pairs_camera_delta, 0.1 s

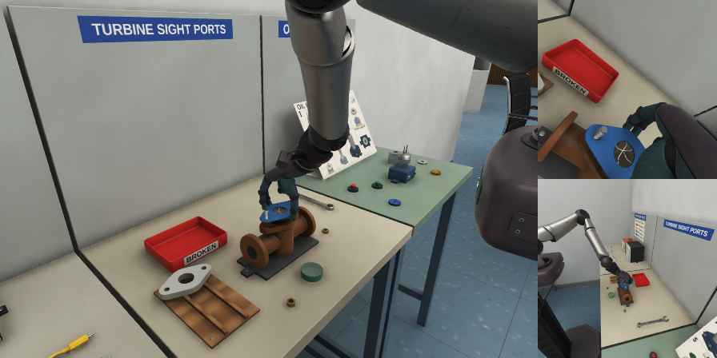R 26 71 784, 2 92 40, -73 -27 63, 66, tips 15 7 124, 24 88 125, 6 88 125, -9 41 60, -21 39 55. Base. Camera 505, -1 -92 -40

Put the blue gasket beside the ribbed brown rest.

position x=-1 y=-5 z=-2 grip=-15 thumb thumb_x=+0 thumb_y=+14 thumb_z=-1 index index_x=-1 index_y=-8 index_z=+0 middle middle_x=+0 middle_y=-8 middle_z=-1 ring ring_x=-1 ring_y=+0 ring_z=-3 little little_x=+0 little_y=+1 little_z=-2 | base forward=+0 left=+0 turn_left=+0.0
